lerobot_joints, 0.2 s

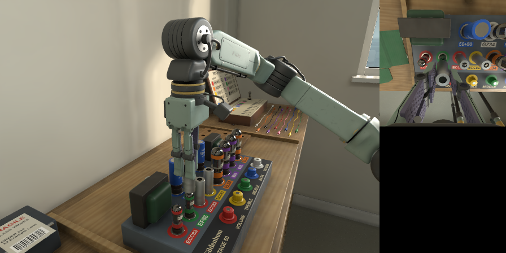R joints 16 117 -76 89 -63 103 -102, 637 279 197, 0 0 -100, 1 -100 0, 24. Torso joints 607. Base. Camera 423 665 432, 45 -83 -32, -88 -48 -1
{"j1.pos": 16.3, "j2.pos": 116.9, "j3.pos": -76.1, "j4.pos": 88.8, "j5.pos": -62.7, "j6.pos": 102.9, "j7.pos": -101.6, "grip.pos": 20, "t1.pos": 607.3, "forward.pos": 0.0, "left.pos": 0.0, "turn_left.pos": 0.0}

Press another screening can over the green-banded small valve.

{"j1.pos": 16.8, "j2.pos": 115.7, "j3.pos": -76.8, "j4.pos": 90.6, "j5.pos": -63.6, "j6.pos": 101.5, "j7.pos": -101.1, "grip.pos": 0, "t1.pos": 607.3, "forward.pos": 0.1, "left.pos": 0.0, "turn_left.pos": 0.0}
